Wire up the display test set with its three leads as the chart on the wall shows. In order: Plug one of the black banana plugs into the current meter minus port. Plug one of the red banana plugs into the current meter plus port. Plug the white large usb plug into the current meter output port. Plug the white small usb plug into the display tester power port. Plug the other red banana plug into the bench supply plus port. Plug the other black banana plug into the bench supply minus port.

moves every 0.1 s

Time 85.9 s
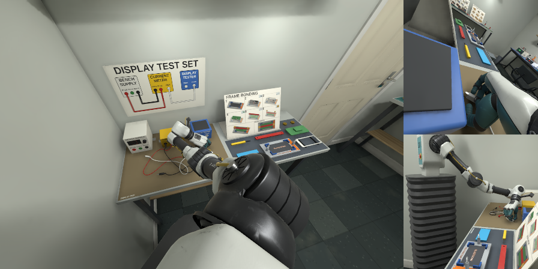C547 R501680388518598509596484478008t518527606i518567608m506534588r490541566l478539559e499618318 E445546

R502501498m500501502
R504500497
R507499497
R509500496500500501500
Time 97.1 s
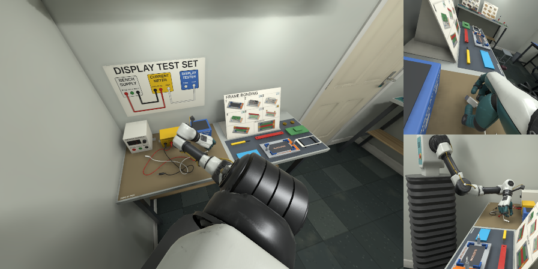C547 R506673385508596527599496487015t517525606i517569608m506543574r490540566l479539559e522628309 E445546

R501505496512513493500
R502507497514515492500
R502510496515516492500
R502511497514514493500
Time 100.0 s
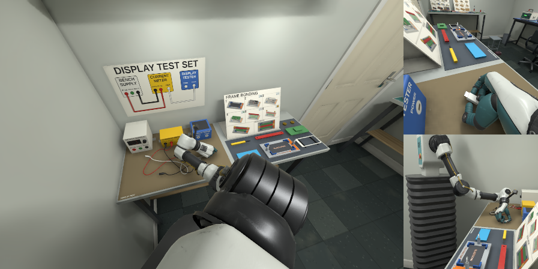C546 R511682383521585548591500459008t517530606i518562608m506543573r490540566l479539560e519631304 E445546

Rt500503500i500499500
Rt500504500i500501500
Rt500504500
Rt500506497i501492496m500500499r500500499l500500499
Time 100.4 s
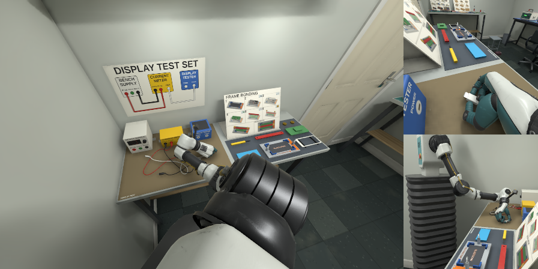C546 R511682383521585549591500459005t518533607i518562608m506543573r490540566l479539560e519631304 E445546

Rt502513492i503484491m500500497r500500497l500500497
Rt502519488i504479487l501500497
R500500499t502519489m500500497r500500497
Rt502517491i504483490m500500497r500500497l501501498
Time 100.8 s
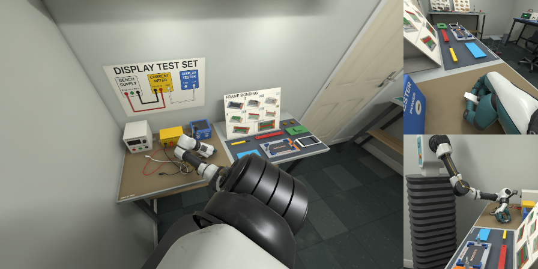C546 R511682383522585548591500459002t518534605i519558607m506544570r490540563l479539557e519631304 E445546

Rt502519489i504481488m500500497l501500498
Ri504481489m500500497r500500497l500500498
Rm500500497l500500498
R498498499500499500500m500500497r500501497l500500498
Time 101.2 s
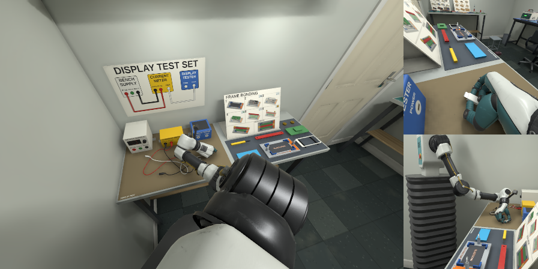C546 R511682383522585548591500459002t518534605i518558607m506544566r490540560l479540554e519631304 E445546

R492490497498496500500
R482481495495491500500t502520489i504480488m500501498r500501498l500501498
R466477492492483499500t502516491i504483490r500501498
R451480488488476499500t501511494i502487493m500501498r500501497l500501498
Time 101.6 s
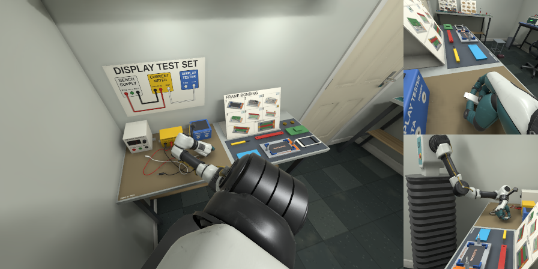C547 R505677381517587546595498469002t518535606i518559608m506544563r490541557l478541552e518631302 E445546

R440486486486471499500t501509495i502489494m500501498
R436490486485469499500t501509496i502490495m500501499r499501499l500501499
R437496488486470499500r499502500
R440500490487473499500m500500501
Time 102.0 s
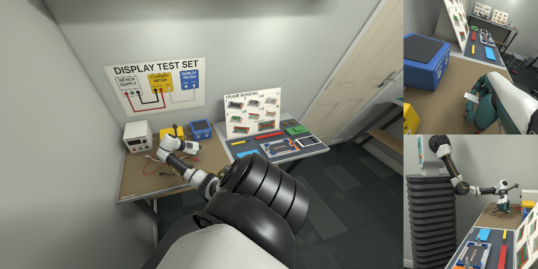C546 R482674376503595532600494508003t518534606i518559608m506546562r490543556l478542551e506633297 E445546

R450503494491481500500r500501500
R463504497494488500500
R480503498
hold
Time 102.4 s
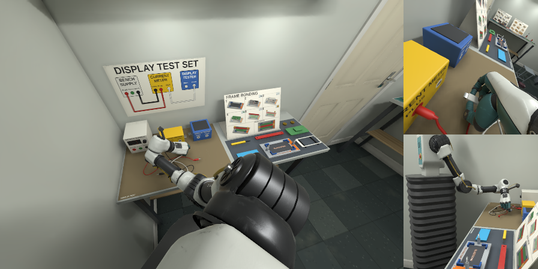C546 R467676374499597523596495527003t518534606i518559608m506545562r490543556l478542551e496631295 E445546

hold
R500498499
hold
hold
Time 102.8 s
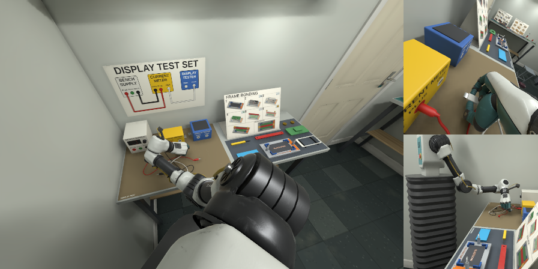C546 R467676374498597523596495527003t518533606i518559608m506545563r490543556l478542551e495631295 E445546

R498498508
R496498518500501500500
R494498526500502500500
R494498526
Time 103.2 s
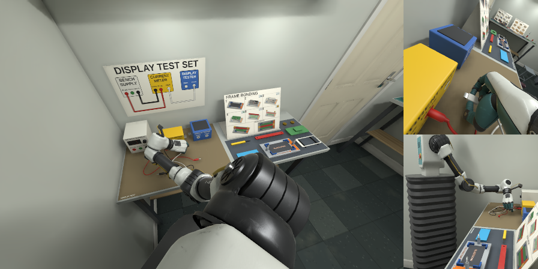C546 R465676380499597523597495526003t518533606i518559608m506545563r490543556l478542551e492628300 E445546

R494498522
R495498517t501512494i502488494
R497498511t501510495i502490495
R498497507
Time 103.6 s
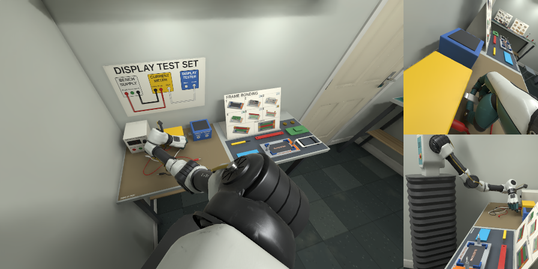C547 R463676387499597523597495525003t518534606i518559608m506545563r490543556l478542551e488622305 E445546

R499497504
R499498503
R500498501
R500498500
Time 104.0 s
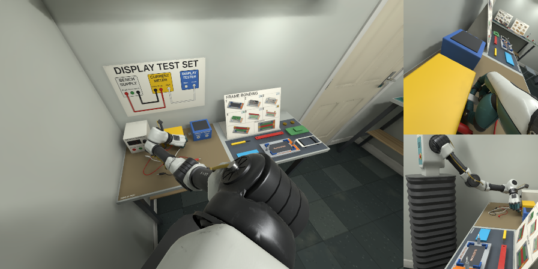C547 R463676389499597523597495525003t518534606i518559608m506545563r490543556l478542551e487621307 E445546

hold
R500499500
hold
R499498500
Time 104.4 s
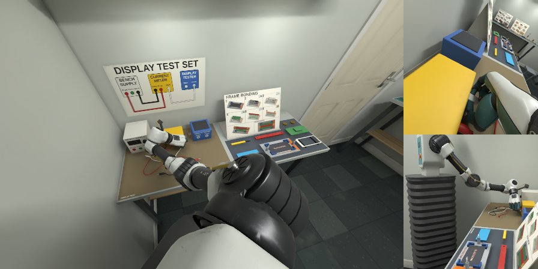C546 R463676389499597523597495525003t518534606i518559608m506545563r490543556l478542551e486621307 E445546

R499498501
R499498502t501512494i502488494
Rt502514493i503486492
Rt502516491i503484490
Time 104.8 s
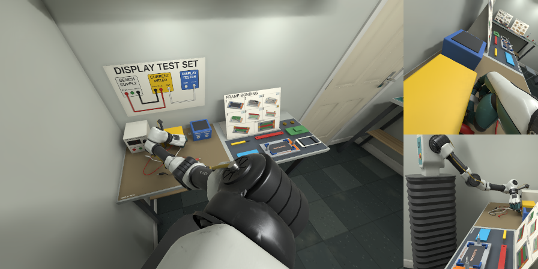C546 R463676390499597523597495525003t517534606i518559608m506545563r490543556l478542551e486620308 E445546

Rt503518490i504482489
Rt503520489i504481488
Rt504520488i504480487
hold
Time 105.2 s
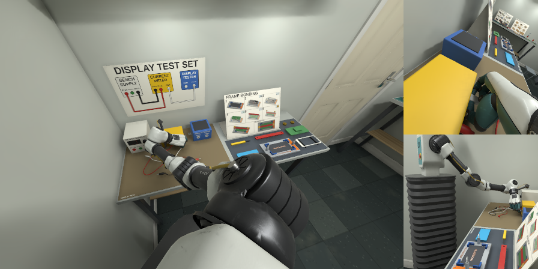C546 R463676390499597523597495525002t516534605i518558608m506545563r490543556l478542551e486620308 E445546

R500497498
R500496498
R500496498
hold
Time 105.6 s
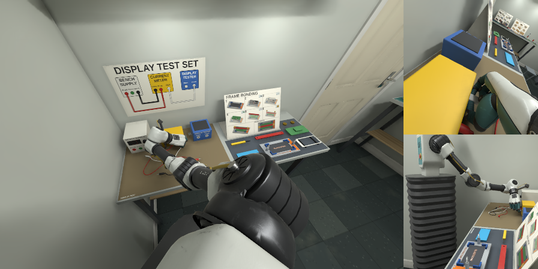C546 R463676389499597523597495525002t517535605i518559608m506545563r490543556l478542551e486621307 E445546

R500497500
R500497501
R499497503
hold
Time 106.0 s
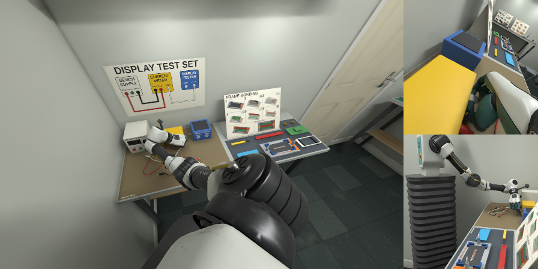C546 R463676390499597523597495525002t517535605i518559608m506545563r490543556l478542551e486620308 E445546

hold
hold
R500498499
R501497497
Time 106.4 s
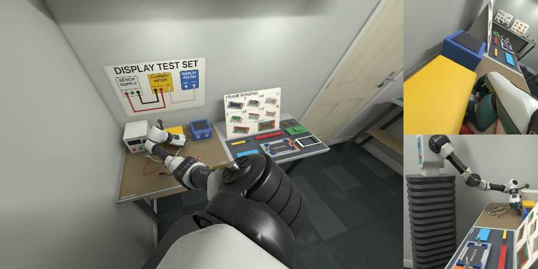C546 R463676390499597523597495525002t516535605i518559608m506545563r490543556l478542551e486620308 E445546

hold
hold
R500496498t504516492i504483490
Rt503512495i502487493m500500499r500500499l500501499
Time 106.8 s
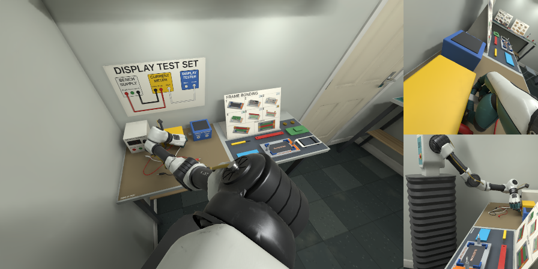C547 R463675389499597523597495525003t518534606i518559608m506545562r490543556l478542550e487621307 E445546

Rt503509496i502490495
hold
Rl501499501
Rm500500501r500500501
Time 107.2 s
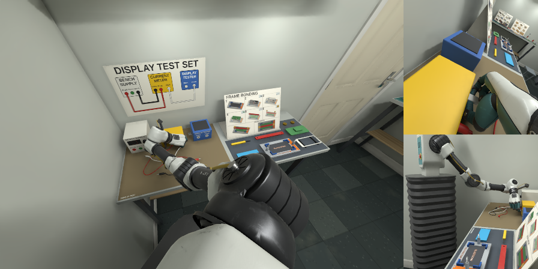C546 R463675389499597523597495525003t518533606i518559608m506545562r490543555l478542550e487621307 E445546

Rt502512494i503488493
Rt502515492i503485491
Rt502517491i502483489
R499497501t502519489i501481487
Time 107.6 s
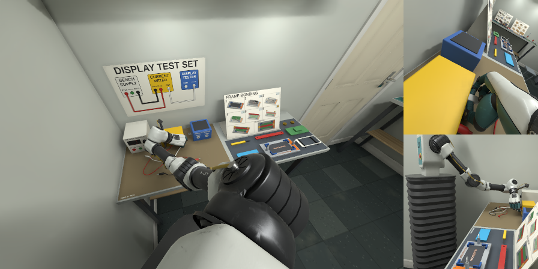C547 R463675389499597523597495525003t517534606i519558608m506545563r490543556l478542551e486621307 E445546

R499498501i503481488
R500498502t502514493i503485492m500500499r500500499
R499497503t502513494i503486493
R499497503t503515492i503484490
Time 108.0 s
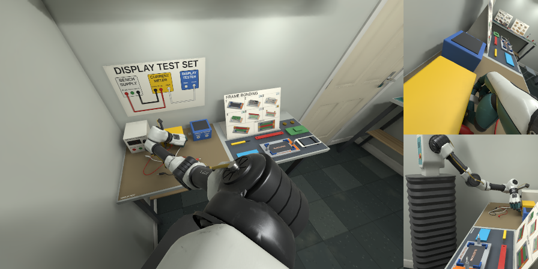C546 R463675390499597523597495525003t516534606i518559609m506545562r490543555l478542551e486620308 E445546

Rt504517491i504482489m500500501
Rt504519489i504480487
Rt505520488i504479485
hold
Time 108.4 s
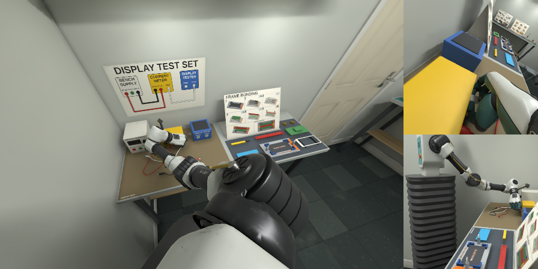C546 R463675390499597523597495525002t515535605i519558608m506545563r490543555l478542551e486620308 E445546

Rt505520488
R499498498
R500498496
hold
R501499497
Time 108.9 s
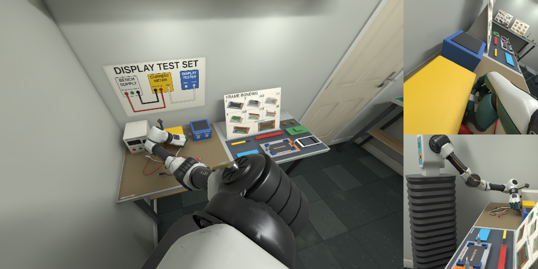C547 R463675389499597523597495525002t516535605i519558608m506545563r490543555l478542551e486621307 E445546

R502498498t504517491i504482489m500500499
Rt503512494i503486492r499501499l500501499
R502498499t502509496i502489494
hold
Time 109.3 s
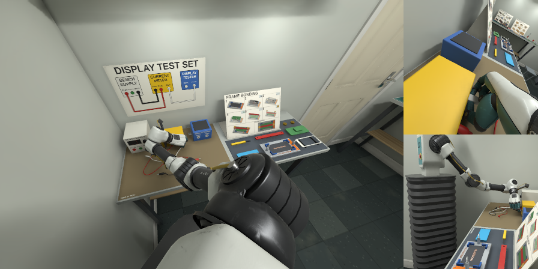C546 R463676389499597523597495525003t516534606i518558609m506545562r489544555l478543550e487621307 E445546

Rt502510495r500500501l500500501
R501498499
hold
R500498499
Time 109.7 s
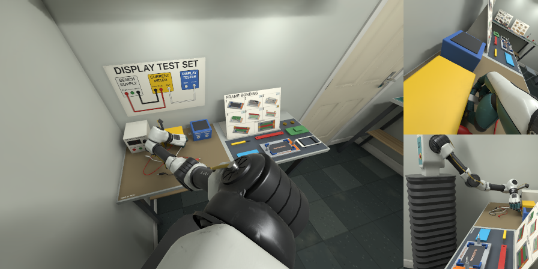C546 R464676389499597523597495525003t516534606i518558609m506545562r490544556l477543551e487621307 E445546

R498498499
R496498500
R496498502
R496498504t503511495i503488493m500500501l501499500
